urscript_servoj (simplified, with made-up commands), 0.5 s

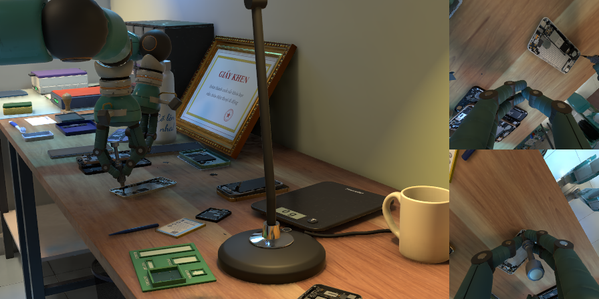R joints 109 58 -82 104 91 -80 -77, 502 -125 63, 1 0 -100, -83 55 -1, 3, tips 0 -10 144, 12 9 146, -12 12 146. L joints 108 27 -70 47 -81 95 -95, 581 20 57, -28 -12 -95, -70 -65 29, 0, tips 0 4 144, 12 -4 146, -12 -5 146. Torso joints 383. Base. Camera 172 -1256 391, 43 87 -25, 90 -45 -2
right: servoj([1.9004, 1.0149, -1.4361, 1.8108, 1.5889, -1.3952, -1.3376])
right: rq_move(249)
right: set_thumb([0.000, -0.010, 0.144])
right: set_index([0.012, 0.009, 0.146])
right: set_middle([-0.012, 0.012, 0.146])
left: servoj([1.8792, 0.4660, -1.2223, 0.8121, -1.4074, 1.6552, -1.6561])
left: rq_move(255)
left: set_thumb([0.000, 0.004, 0.144])
left: set_index([0.012, -0.004, 0.146])
left: set_middle([-0.012, -0.005, 0.146])
set_torso([0.383])
set_base([0.000, 0.000, 0.0000])

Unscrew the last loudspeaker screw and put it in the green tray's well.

right: servoj([1.9111, 1.0142, -1.4525, 1.8058, 1.5946, -1.3861, -1.6793])
right: rq_move(255)
right: set_thumb([0.000, 0.010, 0.134])
right: set_index([0.012, -0.003, 0.141])
right: set_middle([-0.012, -0.008, 0.136])
left: servoj([1.8812, 0.4666, -1.2218, 0.8116, -1.4071, 1.6565, -1.6562])
left: set_thumb([0.000, 0.003, 0.144])
left: set_index([0.012, -0.003, 0.146])
left: set_middle([-0.012, -0.004, 0.145])
